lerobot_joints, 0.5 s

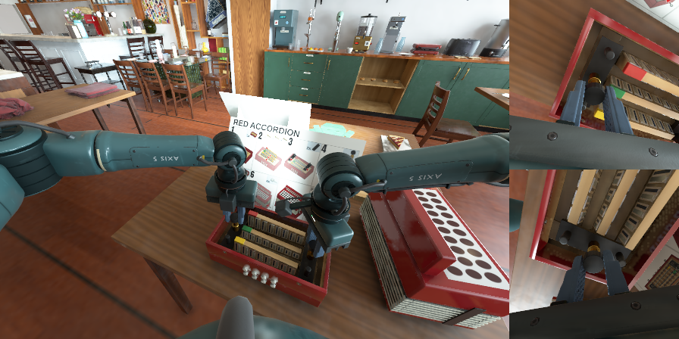R joints 101 47 -110 128 -91 77 -20, 340 -162 115, 0 -1 -100, 99 17 -1, 24. L joints 94 18 -100 96 -88 81 63, 433 23 115, 0 1 -100, -26 -97 -1, 24. Torso joints 342. Base. Head -4 38. Camera 114 -7 523, 78 -6 -62, -7 -100 0
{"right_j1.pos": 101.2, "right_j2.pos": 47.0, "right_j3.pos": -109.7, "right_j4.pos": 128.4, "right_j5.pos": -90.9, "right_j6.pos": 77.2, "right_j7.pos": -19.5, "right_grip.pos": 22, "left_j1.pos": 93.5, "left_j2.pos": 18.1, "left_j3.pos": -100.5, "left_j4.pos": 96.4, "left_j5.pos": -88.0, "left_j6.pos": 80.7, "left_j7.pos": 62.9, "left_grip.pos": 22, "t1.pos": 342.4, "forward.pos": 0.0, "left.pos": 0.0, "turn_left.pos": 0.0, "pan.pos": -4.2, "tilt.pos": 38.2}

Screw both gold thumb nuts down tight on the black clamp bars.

{"right_j1.pos": 99.5, "right_j2.pos": 47.3, "right_j3.pos": -108.1, "right_j4.pos": 128.3, "right_j5.pos": -91.9, "right_j6.pos": 77.4, "right_j7.pos": 44.4, "right_grip.pos": 0, "left_j1.pos": 92.5, "left_j2.pos": 17.8, "left_j3.pos": -99.5, "left_j4.pos": 95.8, "left_j5.pos": -88.7, "left_j6.pos": 81.7, "left_j7.pos": -1.8, "left_grip.pos": 0, "t1.pos": 342.4, "forward.pos": 0.1, "left.pos": 0.0, "turn_left.pos": 0.0, "pan.pos": -4.2, "tilt.pos": 38.2}
